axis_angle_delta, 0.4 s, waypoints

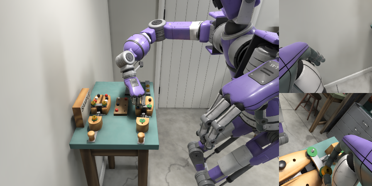R 451 -30 51, 0 0 -100, -45 89 0, 5, tips 13 32 107, 18 61 108, 7 45 63, -11 43 56. L 269 441 332, 0 0 -100, -98 -18 0, 96, tips 15 12 123, 21 -106 124, 4 -106 125, -13 -107 122. Base. Camera 438 709 573, 1 -85 -52, -100 -1 0

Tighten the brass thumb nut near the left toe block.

right position: 0.1 0.0 -0.1; rotation: -0.01 -0.04 -1.00 1.2; gripper: 1.0; thumb: 0.1 -0.4 0.0; index: 0.1 0.3 0.0; middle: 0.0 0.0 0.0; ring: 0.0 0.0 0.0
left position: 0.1 0.0 0.0; rotation: -0.46 -0.12 -0.88 0.5
base: 0.0 0.0 0.0
